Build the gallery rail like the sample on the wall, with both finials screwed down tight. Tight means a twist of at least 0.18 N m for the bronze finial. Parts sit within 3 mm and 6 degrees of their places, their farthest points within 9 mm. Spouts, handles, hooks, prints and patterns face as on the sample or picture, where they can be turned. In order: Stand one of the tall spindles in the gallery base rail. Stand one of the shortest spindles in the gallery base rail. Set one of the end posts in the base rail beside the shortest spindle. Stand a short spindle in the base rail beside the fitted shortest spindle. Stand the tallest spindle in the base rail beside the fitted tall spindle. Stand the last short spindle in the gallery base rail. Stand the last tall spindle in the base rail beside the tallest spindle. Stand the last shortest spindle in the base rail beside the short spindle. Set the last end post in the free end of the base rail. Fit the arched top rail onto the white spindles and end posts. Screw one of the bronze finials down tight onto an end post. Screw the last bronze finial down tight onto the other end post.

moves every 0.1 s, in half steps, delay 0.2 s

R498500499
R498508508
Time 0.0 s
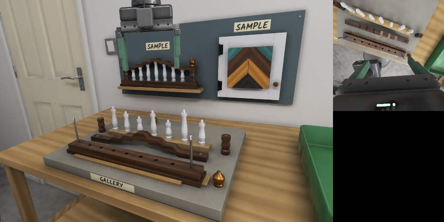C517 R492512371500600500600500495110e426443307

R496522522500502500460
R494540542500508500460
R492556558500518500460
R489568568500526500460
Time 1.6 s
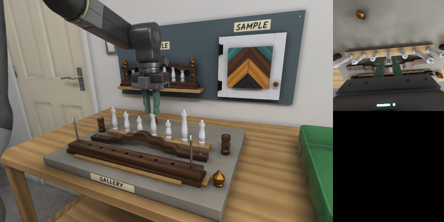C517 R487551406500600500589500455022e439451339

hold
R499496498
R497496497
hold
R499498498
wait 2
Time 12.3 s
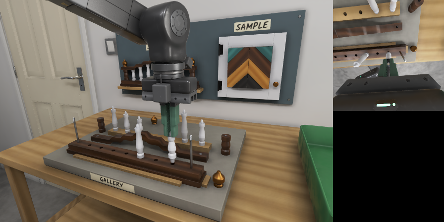C517 R502548357500600500589500455006e434444314

R498500501
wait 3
R500502500
R500504500
R498510499
R498514499
R498518499
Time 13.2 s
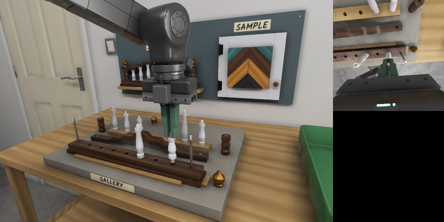C517 R502549357500600500589500455006e434444314

R498522499
R498524499
R500524500
R500518500
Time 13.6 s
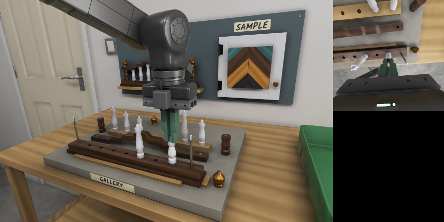C517 R501552357500600500590500455006e435445315

R498518499
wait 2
R498508499
R498498499500500500516
R498496499
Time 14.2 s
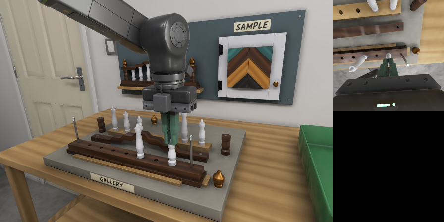C517 R502553357500600500590500455006e436445316

hold
hold
R500496500
R500482500
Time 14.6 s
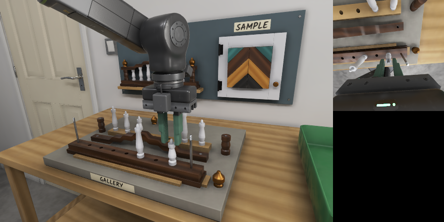C517 R501553357500600500590500455022e435445315

R500464500
R510448507
R525444515500500500522
R550474531
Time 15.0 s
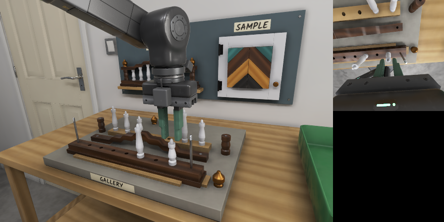C517 R502549357500600500590500455022e434444314

R569510542
R578530547
R578532547
R578532547
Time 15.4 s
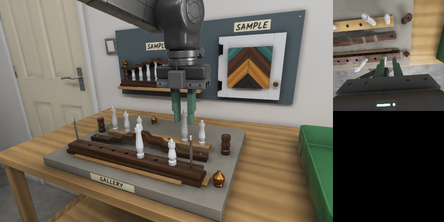C517 R512544364500600500590500455022e440446319

R576532546
R575532544
R568530540
R545530525
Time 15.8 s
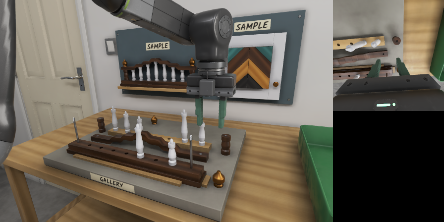C517 R529551374499600500590500455044e457453332

R520528512
R503516503
hold
hold
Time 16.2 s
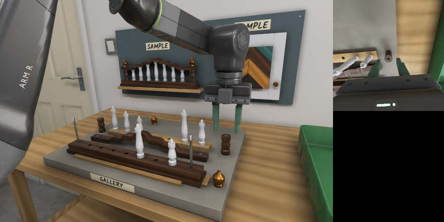C517 R540558380500600500590500455044e466460339

hold
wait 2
R497498497
hold
hold
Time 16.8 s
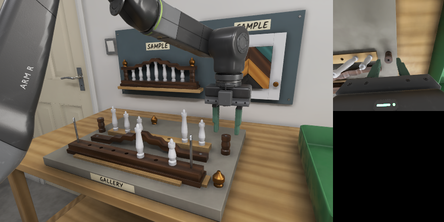C517 R540559380500600500590500455044e467460340

hold
R499512498
R499526498
R498530499
R498524499
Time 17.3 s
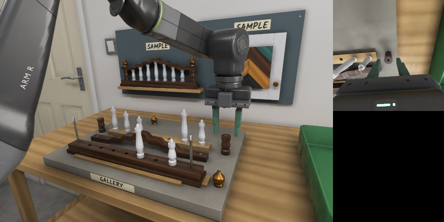C517 R540561380500600500590500455044e467460340

R498514499
hold
R498500499
R498498499500500500460
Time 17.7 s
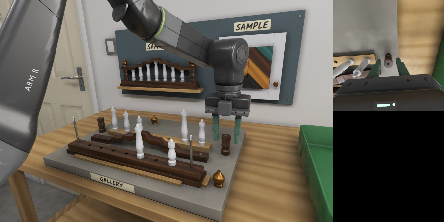C517 R540565380500600500590500455044e468462341

R499498498500500500460
R499498498500500500460
R498498499500500500462
hold
hold
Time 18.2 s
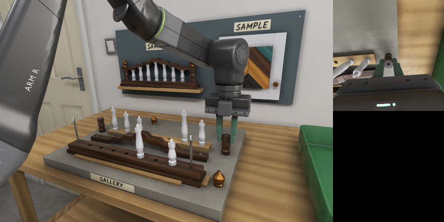C517 R540565380500600500590500455024e469462341

R497496497
R497482497
R493462494
R477446479
R455434462
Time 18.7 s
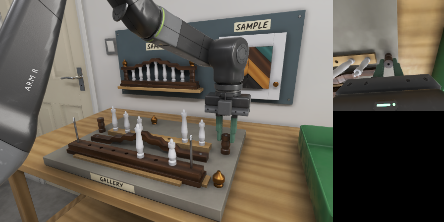C517 R540564380500600500590500455024e468461341

R441428450
R437424445
R435424442
R433426442
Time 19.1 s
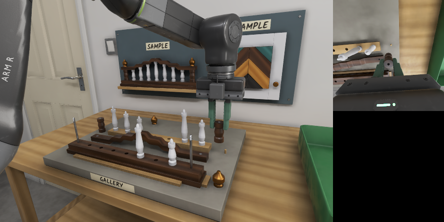C517 R532551373500600500590500455024e458454332

R435440436
R440460431
R459488445
R478510467
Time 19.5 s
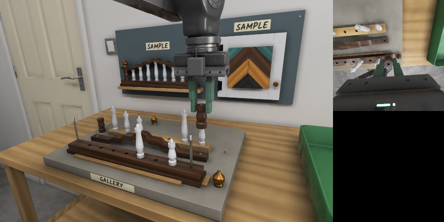C517 R518535360500600500590500456024e441446318

R492514485
hold
R498500499
hold
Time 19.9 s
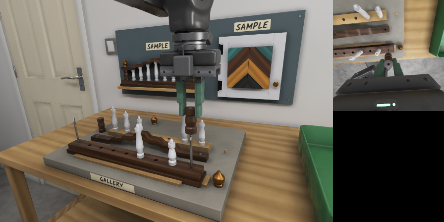C517 R512535352500600500590500455024e435444312

hold
hold
hold
R499500502
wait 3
R496502499
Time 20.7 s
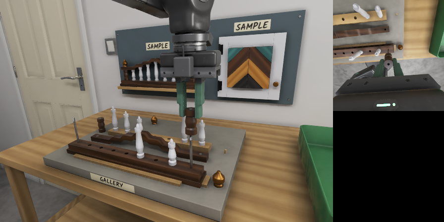C517 R512536352500600500590500455024e435444313

R496506499
R498508499
R498510499
hold
